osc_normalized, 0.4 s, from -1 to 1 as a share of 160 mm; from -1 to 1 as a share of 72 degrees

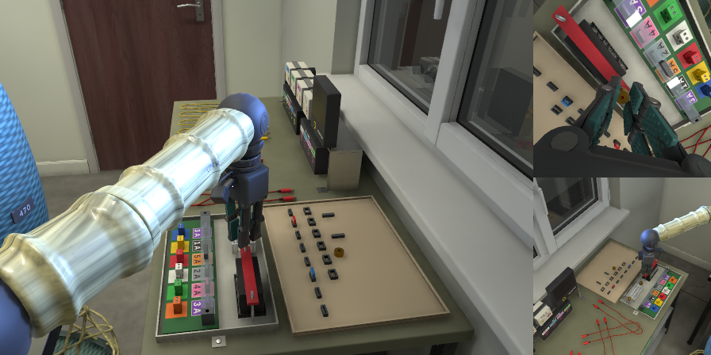R 647 27 110, 0 0 -100, -80 60 1, 16. Base. Camera 804 -604 620, -15 84 -51, 98 18 0

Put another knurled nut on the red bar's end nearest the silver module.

[0.002, 0.003, -0.063, 0.000, 0.001, 0.007, 1.00, 0.000, 0.000, 0.000]
